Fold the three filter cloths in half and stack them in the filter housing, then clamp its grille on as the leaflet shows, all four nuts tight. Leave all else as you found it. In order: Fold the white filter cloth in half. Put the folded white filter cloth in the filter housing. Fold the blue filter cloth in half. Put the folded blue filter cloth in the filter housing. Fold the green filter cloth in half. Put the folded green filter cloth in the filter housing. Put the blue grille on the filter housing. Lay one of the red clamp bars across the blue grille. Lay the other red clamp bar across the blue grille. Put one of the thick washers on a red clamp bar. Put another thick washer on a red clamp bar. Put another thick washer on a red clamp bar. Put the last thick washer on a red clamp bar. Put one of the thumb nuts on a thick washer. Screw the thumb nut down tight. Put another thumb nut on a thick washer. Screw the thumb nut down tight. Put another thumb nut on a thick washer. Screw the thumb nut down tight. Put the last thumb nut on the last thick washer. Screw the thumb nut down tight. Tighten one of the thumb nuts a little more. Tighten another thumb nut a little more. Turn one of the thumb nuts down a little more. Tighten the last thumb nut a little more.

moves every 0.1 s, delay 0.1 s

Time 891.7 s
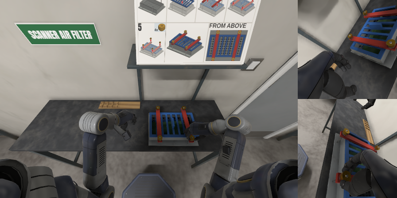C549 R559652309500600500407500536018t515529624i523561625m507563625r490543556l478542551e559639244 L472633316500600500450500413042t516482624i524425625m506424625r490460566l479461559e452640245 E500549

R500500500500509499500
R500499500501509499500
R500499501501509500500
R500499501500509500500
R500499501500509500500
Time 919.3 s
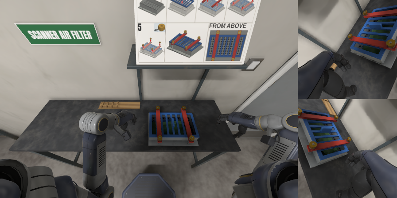C549 R597631312500600500442500582069t515505624i524589625m506589625r490541566l478539559e587631246 L472633315500600500450500413042t516482624i524425625m506424625r490460566l479461559e452640244 E500549

done
